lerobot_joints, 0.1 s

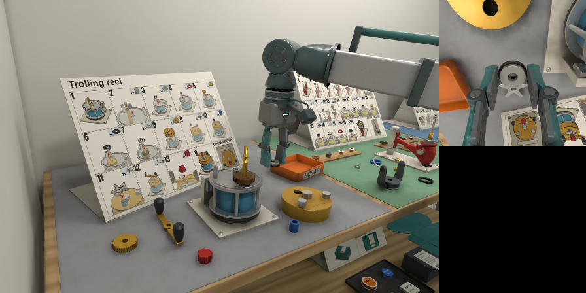R joints 59 97 121 121 0 -97 31, 410 -597 93, 0 0 -100, 100 0 0, 33. Torso joints 566. Base. Camera 846 -104 336, -48 -82 -32, -87 50 3
{"j1.pos": 58.9, "j2.pos": 97.1, "j3.pos": 121.5, "j4.pos": 121.5, "j5.pos": 0.1, "j6.pos": -97.2, "j7.pos": 30.9, "grip.pos": 34, "t1.pos": 566.0, "forward.pos": 0.0, "left.pos": 0.0, "turn_left.pos": 0.0}

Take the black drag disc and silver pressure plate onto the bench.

{"j1.pos": 59.5, "j2.pos": 93.5, "j3.pos": 118.9, "j4.pos": 119.0, "j5.pos": -0.1, "j6.pos": -93.4, "j7.pos": 30.3, "grip.pos": 24, "t1.pos": 566.0, "forward.pos": 0.0, "left.pos": 0.0, "turn_left.pos": 0.0}
